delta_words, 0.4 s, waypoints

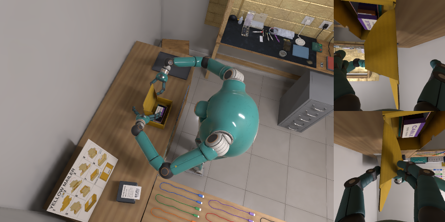R -33 1340 872, -41 46 -79, 90 4 -44, 34, tips 0 -26 145, 12 25 146, -12 24 147. L -86 1346 719, 21 47 86, -97 -2 24, 126, tips 0 95 131, 12 -94 133, -12 -94 133. Base. Camera 1510, 3 88 47, 100 -4 0

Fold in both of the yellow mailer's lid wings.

R right 22 up 7 away 41 tipaway 1 tipright 1 close 1t500500500i500500500m500500500 L left 4 up 7 near 42t500500500i500500500m500499500 B500500500
